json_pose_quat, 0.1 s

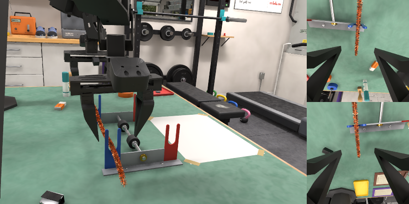R 280 -115 103, 2 -4 -100, 97 -23 3, 66. L 348 218 104, 1 7 -100, -98 19 0, 66. Camera 102 -499 291, 52 80 -29, 85 -53 6
{"right": {"position": [0.280, -0.115, 0.103], "rotation": [0.021, 0.783, 0.622, -0.003], "gripper": 0.066}, "left": {"position": [0.348, 0.218, 0.104], "rotation": [0.029, -0.638, 0.769, 0.023], "gripper": 0.066}}

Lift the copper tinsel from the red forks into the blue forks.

{"right": {"position": [0.279, -0.117, 0.139]}, "left": {"position": [0.351, 0.222, 0.141], "rotation": [0.029, -0.640, 0.768, 0.023]}}
